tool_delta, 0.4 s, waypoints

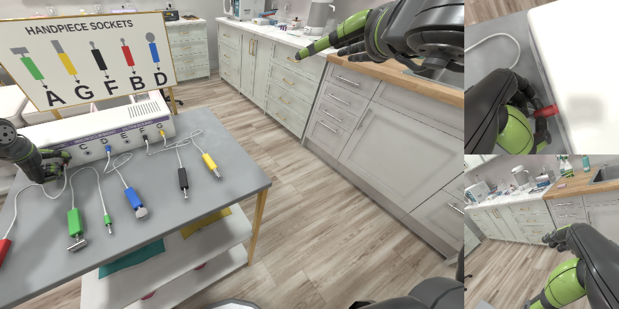R 170 90 392, -50 50 71, 79 -9 61, 96, tips 15 -12 123, 21 106 124, 4 106 125, -13 107 122, -28 104 102. L -513 420 400, 32 67 67, 64 -67 37, 1, tips 16 -35 106, 18 -57 108, 6 -45 63, -10 -43 56, -22 -42 51. Base. Camera 1306, 0 69 73, 100 0 0

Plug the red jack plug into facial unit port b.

R501500503500500500500 L497500500500500500499t504484491i504516490m500500498r500499499l500500499 B500500500
